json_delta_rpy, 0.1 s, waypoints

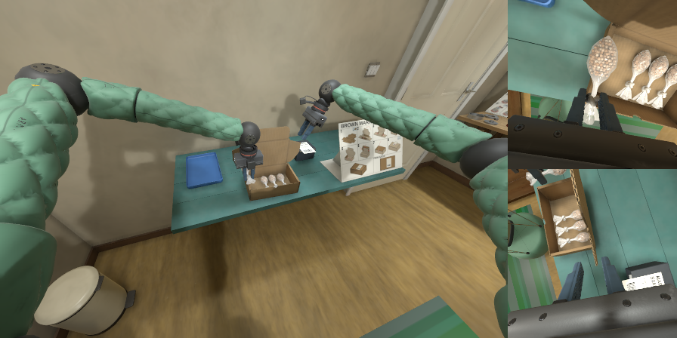R 885 -163 231, -13 39 -91, 95 30 -1, 31. L 700 76 116, -1 1 -100, 36 -93 -1, 21. Base. Head 4 39. Camera 150 12 615, 77 6 -64, 8 -100 0

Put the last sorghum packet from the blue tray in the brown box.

{"right": {"position": {"x": -0.4, "y": 0.7, "z": 0.2}, "rotation": {"roll": 0.0, "pitch": 0.0, "yaw": -0.3}}, "left": {"position": {"x": 19.9, "y": -39.5, "z": -42.9}, "rotation": {"roll": -0.3, "pitch": -0.3, "yaw": -2.3}, "grip": 0.08}, "base": {"forward": 0.0, "left": -0.1, "turn_left": 0.0}, "head": {"pan": -0.2, "tilt": 0.0}}
